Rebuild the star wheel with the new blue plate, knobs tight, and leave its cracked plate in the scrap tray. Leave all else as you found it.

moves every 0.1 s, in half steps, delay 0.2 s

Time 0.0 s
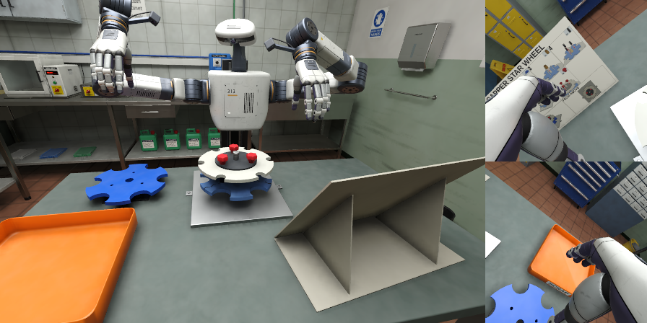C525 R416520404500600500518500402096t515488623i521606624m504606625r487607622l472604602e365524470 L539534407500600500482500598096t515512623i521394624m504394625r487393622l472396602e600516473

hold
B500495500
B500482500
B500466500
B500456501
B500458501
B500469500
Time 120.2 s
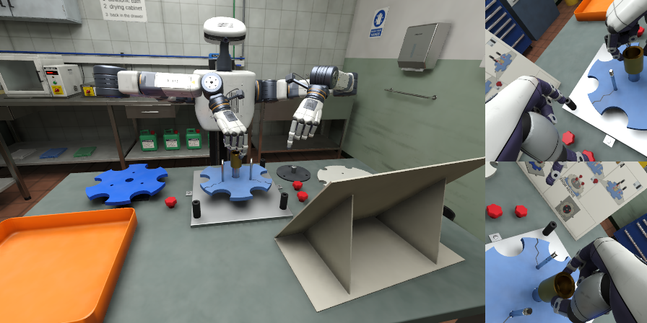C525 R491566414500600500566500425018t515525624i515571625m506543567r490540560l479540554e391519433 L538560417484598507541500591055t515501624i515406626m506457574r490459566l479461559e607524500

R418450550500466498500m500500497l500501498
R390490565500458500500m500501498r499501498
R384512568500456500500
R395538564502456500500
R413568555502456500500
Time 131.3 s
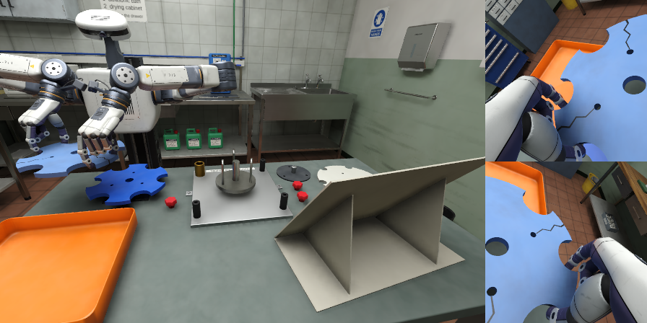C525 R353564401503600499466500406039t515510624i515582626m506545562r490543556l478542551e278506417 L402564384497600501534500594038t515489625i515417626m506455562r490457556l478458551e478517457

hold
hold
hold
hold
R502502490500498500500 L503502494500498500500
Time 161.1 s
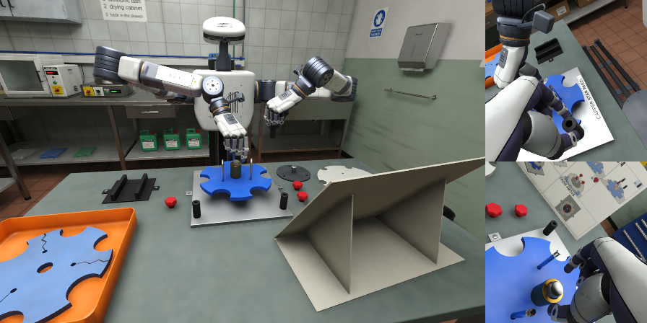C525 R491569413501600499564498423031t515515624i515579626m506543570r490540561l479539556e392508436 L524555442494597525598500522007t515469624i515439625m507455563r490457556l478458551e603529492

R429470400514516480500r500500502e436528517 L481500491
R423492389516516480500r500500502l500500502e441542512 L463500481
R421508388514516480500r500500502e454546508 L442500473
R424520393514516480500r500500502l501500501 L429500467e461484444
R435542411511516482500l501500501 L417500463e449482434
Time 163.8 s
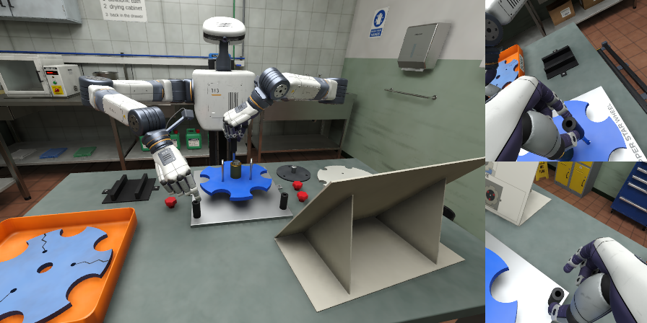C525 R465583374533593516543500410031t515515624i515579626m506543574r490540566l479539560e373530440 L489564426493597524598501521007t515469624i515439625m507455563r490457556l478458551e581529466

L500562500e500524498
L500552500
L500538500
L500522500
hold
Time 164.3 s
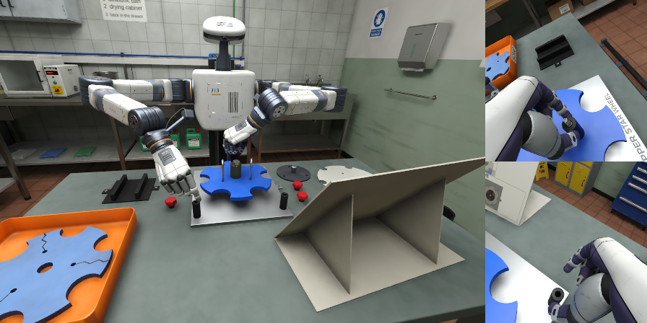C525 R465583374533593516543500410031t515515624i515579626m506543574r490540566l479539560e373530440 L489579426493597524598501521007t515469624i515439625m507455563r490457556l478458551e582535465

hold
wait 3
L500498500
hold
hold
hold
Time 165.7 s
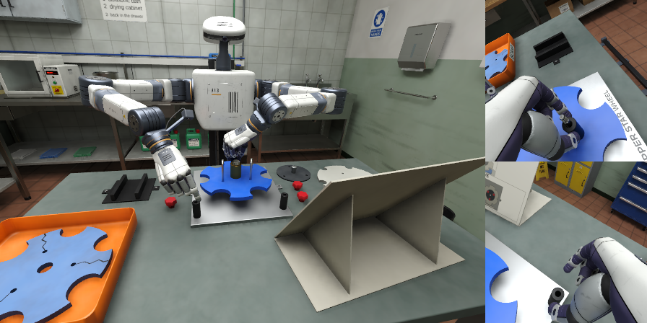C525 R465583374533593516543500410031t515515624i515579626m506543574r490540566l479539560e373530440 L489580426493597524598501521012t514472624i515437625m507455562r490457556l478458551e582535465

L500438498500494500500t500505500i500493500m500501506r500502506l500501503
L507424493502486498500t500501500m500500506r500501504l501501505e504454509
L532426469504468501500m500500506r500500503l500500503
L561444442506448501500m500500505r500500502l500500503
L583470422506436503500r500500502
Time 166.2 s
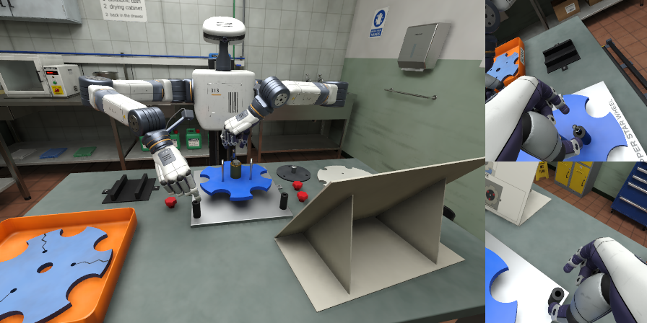C525 R465583374533593516543500410031t515515624i515579626m506543574r490540566l479539560e373530440 L491565424491597524595501532023t515480624i515427625m507457571r490460562l478460557e583527467

L593490413506434503500r500500502e534484537
L596500409505434505500m500500501r500500502l501500501
L594502409505434505500r500500502
L593510411505434505500
L588520418503436505500l500501501e512496514
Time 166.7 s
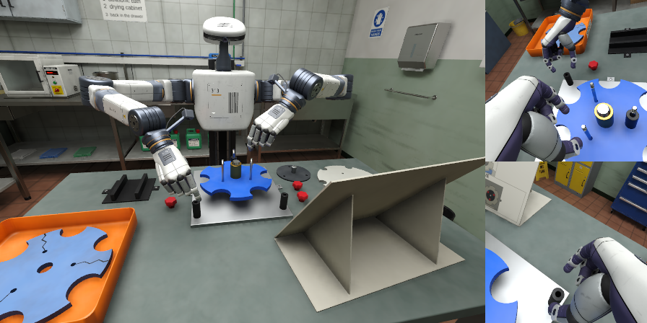C525 R465583374533593516543500410031t515515624i515579626m506543574r490540566l479539560e373530440 L513561402475595520563501578023t515480624i515427625m507457574r490460565l479460559e591524476

L573542434501442504500e510498512
L556562451501446504500
L532574471502454502500
L515574486500464502500
L503566496500478502500
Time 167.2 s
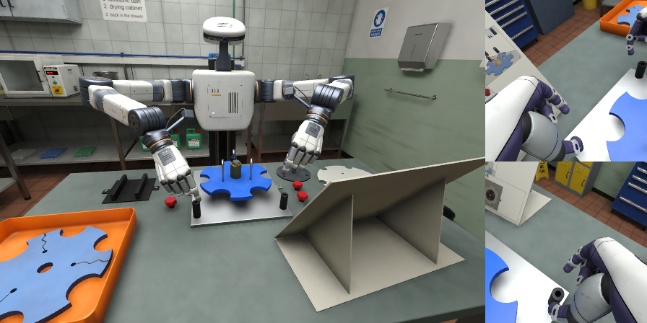C525 R465583374533593516543500410031t515515624i515579626m506543574r490540566l479539560e373530440 L529572386464593507518500598023t515480624i515427625m507457574r490460566l478461560e594525478

L500552500
L500530502
hold
L500500500
hold
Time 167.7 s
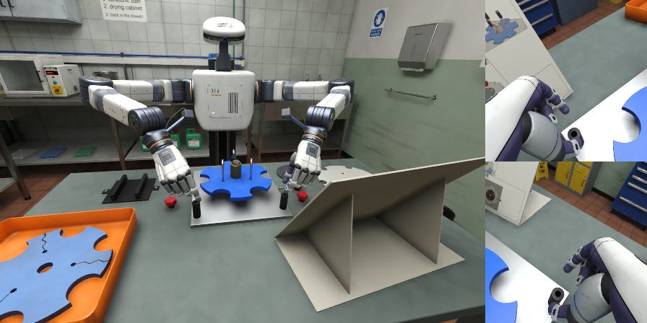C525 R465583374533593516543500410031t515515624i515579626m506543574r490540566l479539560e373530440 L530583386462593503508500600023t515480624i515427625m507457574r490460566l478461560e594528479

hold
R500522500t500505500i500495500 L500522502e500500500
R498542502 L501542504
R498552502t500502500i500498500 L501552504
R500542500t500507499i500493499m500500499r500500499l500500499 L502542502
R502524500t500503499i500496499m500501500r500501500l500499500 L500524500
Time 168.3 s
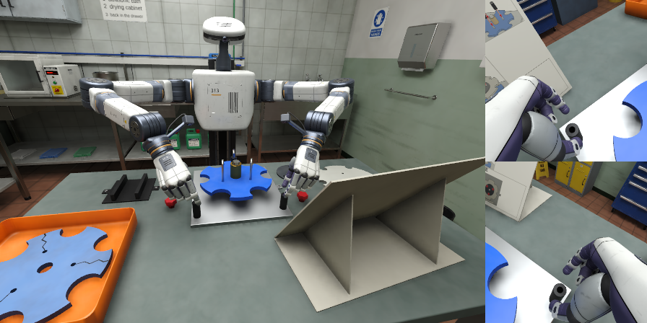C525 R464590374533593516543500410025t515519624i515574626m506543574r490540566l479539560e373533439 L530589387462593503508500600023t515480624i515427625m507457574r490460566l478461560e594530478

R500508500t501509498i501490498m500500498r500500498l500500498
Rt500497501i500503501m500500501r500500501l500500501
Ri499505501l500500501
hold
Rt500505500i500495500 Lt500495500i500505500
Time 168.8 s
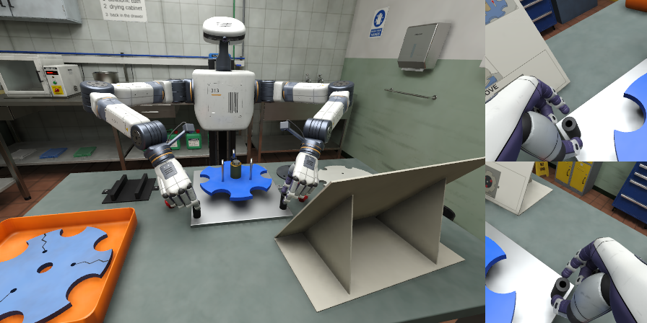C525 R465593374533593516543500410021t515522624i516571625m507543574r490540566l479539560e373534439 L530592387462593503508500600023t515480624i515427625m507457574r490460566l478461560e594532478

Ri500495500
Rt500506500i500495500 Li500505500
Rt500505500i500495500 Lt500496500i500505500
Rt500504500i500495500 Li500505500
Rt500504500i500494500 Lt500496500i500505500
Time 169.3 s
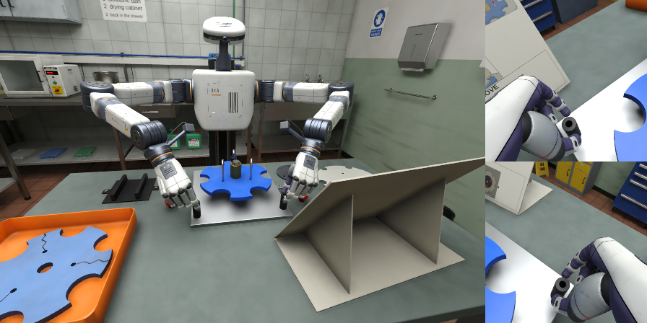C525 R465593374533593516543500410013t515528625i515567626m507543574r490540566l478539560e373534439 L530592387462593503508500600015t515474624i515433626m507457574r490460566l478461560e594532478

Rt499504500i500494500 Lt500496500i500506500
Rt500501500i500498500 Lt500496500i501506500
Rt500505498i501495498m500500499r500500499l500500499 Lt500501500i500502500
Rt501510497i501491497m500500497r500500497l501500497 Lt500496499i501505498l501500499
Rt501512496i502489496 Lt501491498i501509497m500500497r500499498l501500498
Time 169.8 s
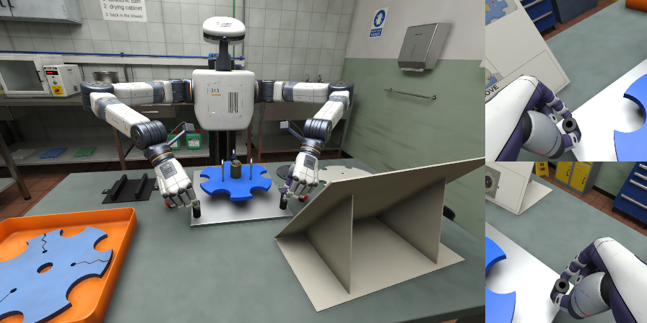C525 R465593374533593516543500410008t515530625i515562626m507543574r490540566l478539560e373534439 L530592387462593503508500600009t515471625i516438626m507457574r490460566l478461560e594532478

Rm500500497r500500497l501501497 Lt501487496i502511496r500500497l501500497
R500490500i502489497m500500497r500500497 L500490500m500500497r500500497
R500470500m500500497r500500497l501500498e500480502 L500472500t501488497i502511497m500500497r500500497l501500497
R500446500m500500497r500500497l500500498 L500448500m500500497r500500497
R502426500 L500428502m500500497r500500497l500500498e501468506
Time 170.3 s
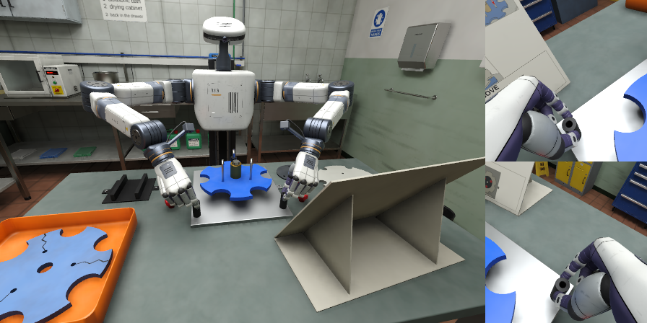C525 R464591374533593516543500410007t515531624i516562626m507544569r490540561l479540555e373533439 L530590386462593503508500600007t515470624i516439625m507457570r490460562l479461556e594531478

R501410504500496500500i501488496m500500497r500501497l500500498 L497410504500504498500m500500497r500500497l500500498e501460508
R504394509500490500500 L493396507500510498500e499460508
R513390521500484500500t502511497m500500497l500501498 L481390515500514500500m500500497r500499498l500499498e497466506
R525392541500482500500r499501499 L464392528500518500500e495464505
R535416563502482500500 L447416543500518500500e495466505
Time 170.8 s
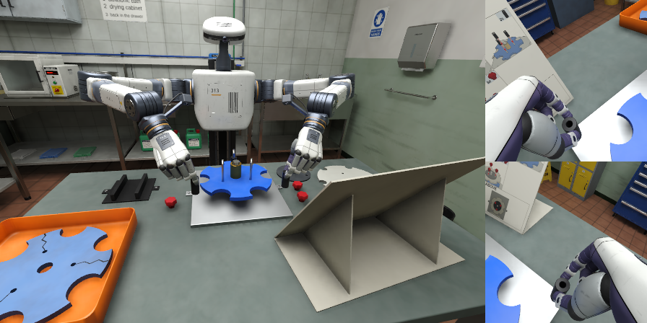C525 R466567376532593518548500412007t515531624i515561625m507544565r490541558l479540552e373524441 L528567388463593505514500599007t515470624i516439626m507456566r490460558l479460553e594522480

R543446579502484500500m500501499r500501499l500501499 L432446559500518500500m500499498r500499499l500499499e497470508
R546476583500484500500 L430476563500516500500e499482506
R544492581500486500500 L431492559500514500500e496484501
R538502570500488500500r499501499 L440500550502512502500r499499499l500499499
R532508559500490500500 L449506544502510502500
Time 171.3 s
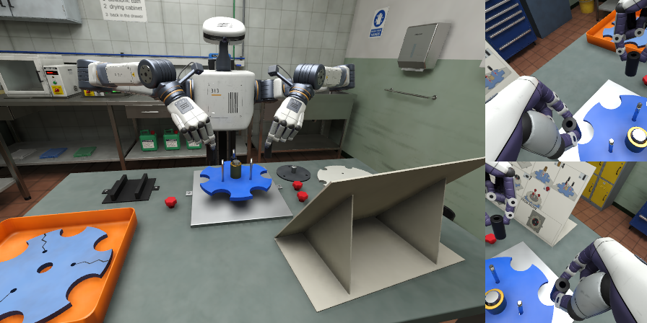C525 R476555395529593522560500420007t516531624i515561625m507545563r490542556l478542551e373517442 L513555402465593510528500596007t515470624i516439626m507455563r491459557l478459551e593516481

R525514543500492498500 L464514532502508500500
R514524523 L479524516500504500500
R505524507502498500500 L493524505500502500500
L498514500
R500504500 L500504500
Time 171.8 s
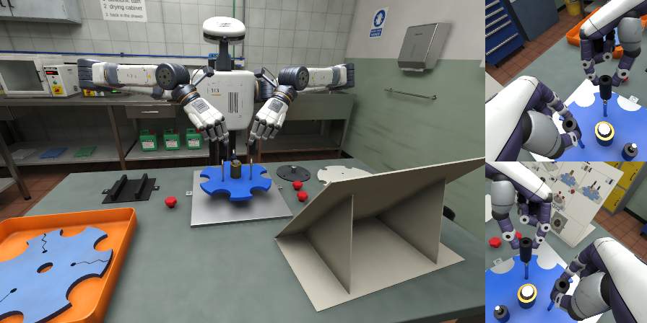C525 R481559404528593524564500424007t516531624i515561625m507545563r489543556l478542551e374518441 L505559409465593512533500594007t515470624i516439626m507455563r490458556l478458551e593516480

hold
hold
R498502498498500498500 L500502498t502489497r500499499
R500504498496500497500 L501504496498500500500
R500508498496500497500 L500510498
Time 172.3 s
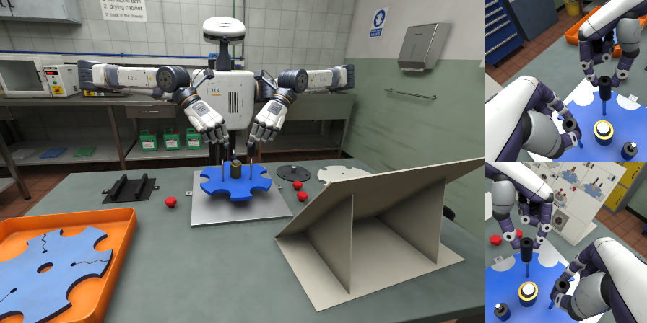C525 R481559404528593524565500424007t516531624i515561625m507545563r489543556l478542551e374519441 L505559409465593513533500594007t515470624i516439626m507455563r490458556l478458551e593516480

R500514500 L500514500
R500522500 L502520500
R500528500 L500526500
R500542500e498512498 L500544500e500510498
R500558500e501516496 L500560500
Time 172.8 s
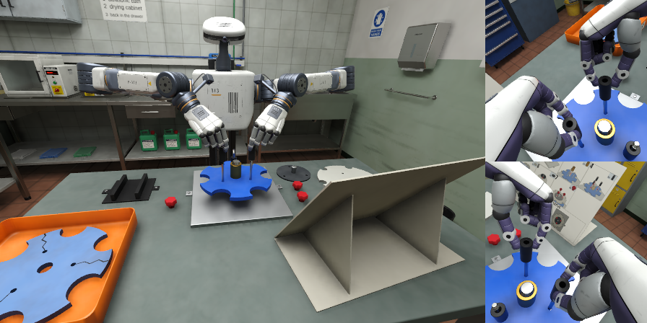C525 R481564404529593522565498424007t516531624i515561625m507545563r489543556l478542551e373521441 L505563408465593512533501594008t516470624i516439626m507455563r490457556l478458551e593518480

R500566500 L500566500
R500564500 L500562500
R500554500 L500552500
R500538500 L500538500
R500520502 L500520500
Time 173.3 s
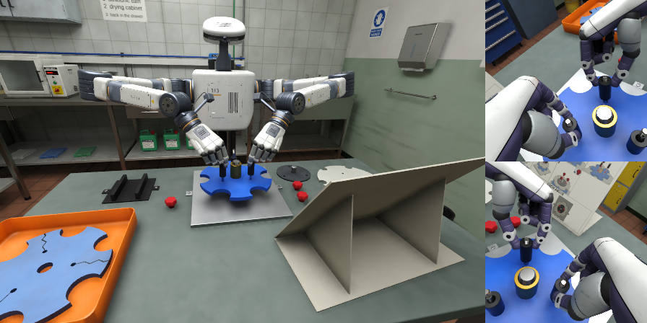C525 R481579404529593523565498424007t516531624i515561625m507545563r489543556l478542551e373526440 L505578408465593512533500594008t516470624i516439626m507455563r490457556l478458551e593523479

hold
R500500500
hold
L500500500
Rt500506499i501494499 Lt501494498i500506498
R500498500t499500500i500499500 L500498500t499500500i500501500
Rt500498500i500502500 Lt500502500i500498500
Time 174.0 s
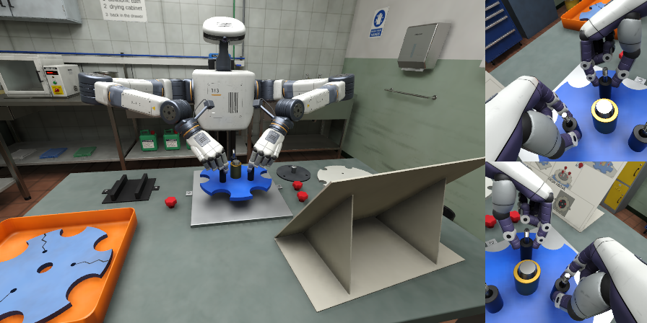C525 R481581404529593522565498424007t516531624i515561625m507545563r489543556l478542551e373527440 L505581408465593512533501594008t516470624i516439626m507455563r490457556l478458551e593525478

R500498500t501496500i500504500 L500496500t500504500i500496500
R500490500t501490500i500512500m500500502r500499502l500499501 L500488500t500510500i500488500m500500502r500501502l500501501
R500480500t500478500i500522499m500499505r501497503l501497503 L500472500t500521500i500477499m500503504r500502506l501502505
R500468500t500470500i500530499m500500506r500498506l501498505 L500452502t500529500i500470499m500502507r500501504l500501504
R500458500t499471499i500529499m499500506r500499504e499478504 L500432502500496500500t500529499i500471499m499501507l501502504e498464510
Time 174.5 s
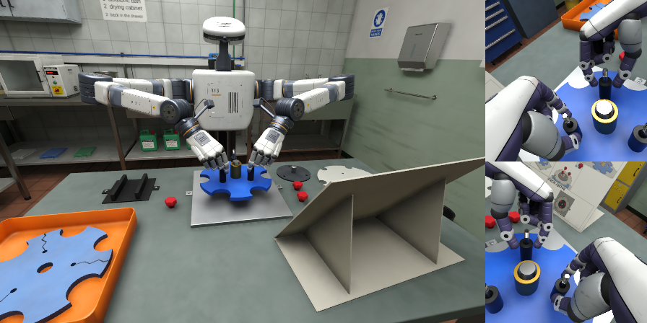C525 R481580404529593522565498424020t516523624i515571626m507545564r490542557l478541552e373527440 L505579408465593512533501594021t515478624i516430626m507456564r490458557l478459551e593524479

R498452500m499500506e499474506 L504432513500482498500m499499506r500501505l501501504
R498452500r500500502l500500502 L509448530501456496500r500501505l501501504
R496454497500500502500r500499503 L512466545501438494500m500499502r500500504e510470524
R489458492497500504500r500500502l500500502 L516474558501424494500r500500502e508502510
R475466479497500506500r500500502l501500502 L522488571501412496500l500500501e497504495
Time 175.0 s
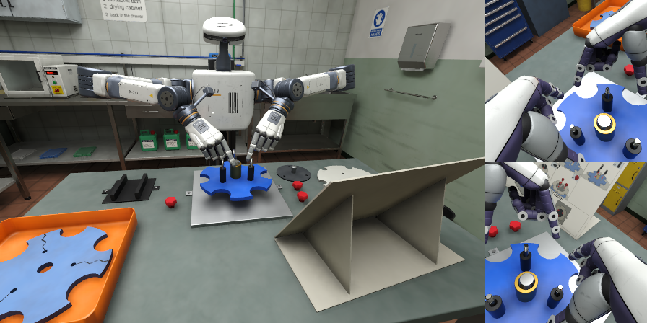C525 R481569404529593522565498424070t515490624i515604624m506544573r490540563l478539557e373521441 L506565412465594505514500599069t515511623i516396624m506457573r490460565l479461559e594514484

R465478471497500508500m500500501 L525496578501406496500
R459488468499500508500r500500502 L521498575501410494500
R466496476499500506500l500500501 L516498560501430494500
R482502487 L508502532503464496500
L504502509502488498500
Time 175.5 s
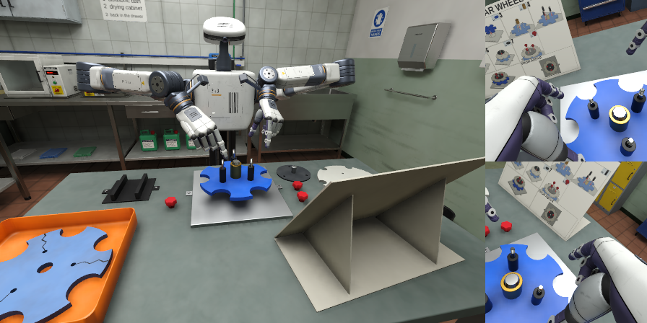C525 R473563398524595520565500424070t515489624i515604624m506544574r490540566l479539559e370520443 L512562429474595481443501582070t515511623i516396624m506456574r490460566l479461560e589509479

hold
R502500500
hold
hold
L498502500
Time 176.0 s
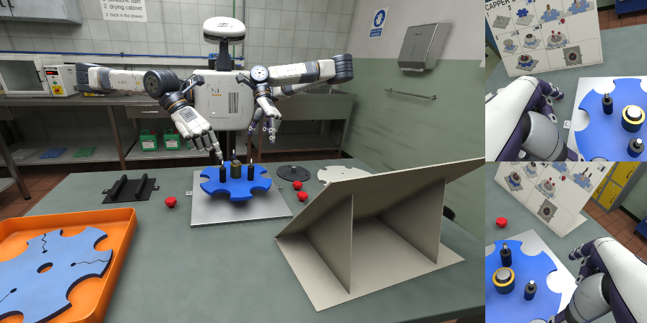C525 R472563397524595520565500424070t515489624i515604624m506544575r490540566l479539560e370520443 L513562431477595479435501576070t515511623i516396624m506456574r490460566l479461560e588508478

L498504502
hold
hold
hold
hold
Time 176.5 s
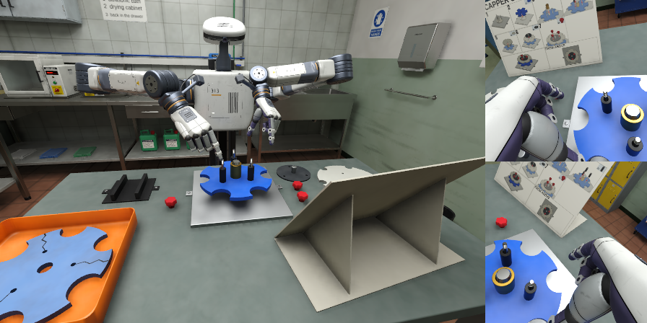C525 R472563397524595520565500424070t515489624i515604624m506544575r490540566l479539560e370520443 L512563431477595479435501576070t515511623i516396624m506456574r490460566l479461560e588509478

hold
B500501500
B500506500
B500514500
B500524500
B499534500
B499542500
B500549500
